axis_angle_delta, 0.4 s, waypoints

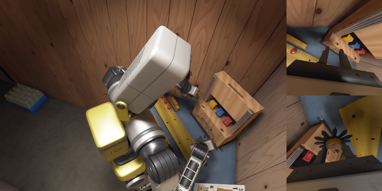R 396 -163 110, 60 26 -75, -79 32 -52, 47. L 475 70 228, 58 -17 -80, 28 -88 38, 32. Base. Camera -68 -329 1018, 27 55 -79, 89 -45 -1

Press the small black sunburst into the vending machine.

right position: 3.5 2.5 5.1; rotation: -0.60 -0.55 0.58 25.7; gripper: 3.8
left position: -5.7 1.0 -4.3; rotation: -0.79 0.43 0.44 22.7
base: 0.0 0.0 0.0
